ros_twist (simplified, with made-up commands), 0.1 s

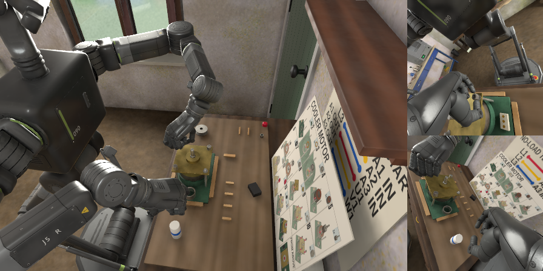R 395 -215 164, 0 0 -100, 82 58 0, 9, tips 17 30 106, 18 65 108, 6 43 74, -10 40 66, -21 39 59. L 363 46 103, 6 -10 -99, 85 52 1, 9, tips 17 -29 106, 18 -64 108, 6 -43 73, -10 -41 63, -22 -40 57. Base. Camera 546 -530 744, -13 70 -70, 99 15 -3

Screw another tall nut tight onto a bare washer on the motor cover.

right_twist: {linear: {x: 0.000, y: 0.004, z: 0.001}, angular: {x: 0.00, y: 0.00, z: 0.00}}
right_gripper: {position: 0.009}
right_thumb: {thumb_x: 0.000, thumb_y: 0.000, thumb_z: 0.000}
right_index: {index_x: 0.000, index_y: 0.000, index_z: 0.000}
right_middle: {middle_x: 0.000, middle_y: 0.000, middle_z: 0.000}
right_ring: {ring_x: 0.000, ring_y: 0.000, ring_z: 0.000}
right_little: {little_x: 0.000, little_y: 0.000, little_z: 0.000}
left_twist: {linear: {x: 0.011, y: 0.007, z: 0.001}, angular: {x: 0.00, y: -0.02, z: 1.89}}
left_gripper: {position: 0.009}
left_thumb: {thumb_x: 0.000, thumb_y: 0.000, thumb_z: 0.000}
left_index: {index_x: 0.000, index_y: 0.000, index_z: 0.000}
left_middle: {middle_x: 0.000, middle_y: 0.000, middle_z: 0.000}
left_ring: {ring_x: 0.000, ring_y: 0.000, ring_z: 0.000}
left_little: {little_x: 0.000, little_y: 0.000, little_z: 0.000}
cmd_vel: {linear: {x: 0.000, y: 0.000}, angular: {z: 0.00}}
